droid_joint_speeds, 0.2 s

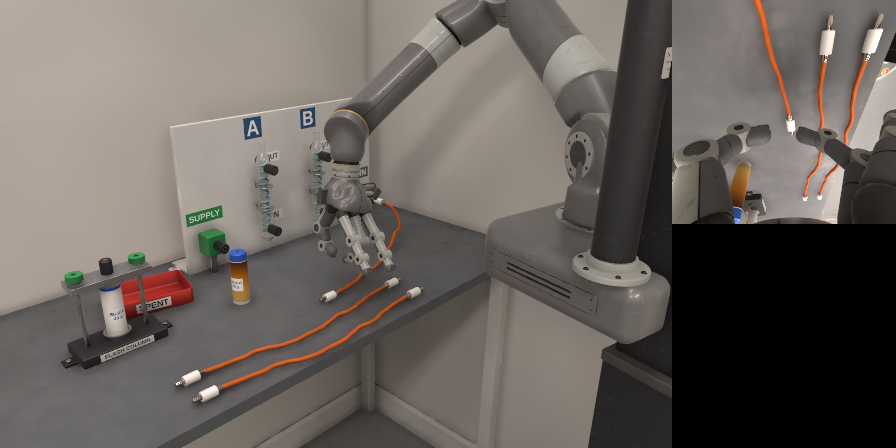R joints 19 50 50 110 -53 50 -149, 517 216 78, -9 15 -98, -99 -12 7, 30, tips 0 -28 158, 30 125 157, 0 25 160, -30 125 157. Torso joints 784. Base. Camera -454 780 581, 81 -47 -35, -50 -86 -2

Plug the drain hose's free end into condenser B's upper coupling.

[-0.17, 0.18, -0.02, 0.02, -0.12, -0.09, -0.16, 0.80, 0.000, 0.000, 0.000, 0.000, 0.000, 0.000, 0.000, 0.000, 0.000, 0.000, 0.000, 0.000, 0.000, 0.000, 0.000, 0.00]
